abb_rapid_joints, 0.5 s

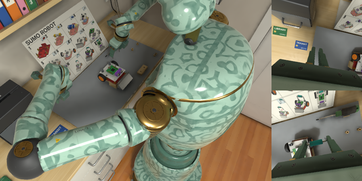R joints 105 34 -109 116 -136 86 62, 486 -127 127, 32 0 -95, -1 -100 0, 65. L joints 113 62 -109 122 -130 85 38, 482 276 174, 33 1 -94, 0 -100 -1, 12. Torso joints 303. Base. Camera -42 491 897, 31 -49 -82, -84 -55 1
T_ROB_R: MoveAbsJ [105.4,34.2,-108.9,115.7,-135.6,85.6,62.0], vmax, fine, tool0;
T_ROB_R: g_MoveTo 64.6;
T_ROB_L: MoveAbsJ [113.1,61.8,-109.4,122.2,-130.0,85.4,38.5], vmax, fine, tool0;
T_ROB_L: g_MoveTo 12.4;
Set_torso [303.0];
Set_base [0.0,0.0,0.0];

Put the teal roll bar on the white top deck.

T_ROB_R: MoveAbsJ [103.3,18.5,-106.3,106.1,-135.1,88.6,66.5], vmax, fine, tool0;
T_ROB_R: g_MoveTo 55.0;
T_ROB_L: MoveAbsJ [113.2,61.8,-109.4,122.3,-129.9,85.4,38.5], vmax, fine, tool0;
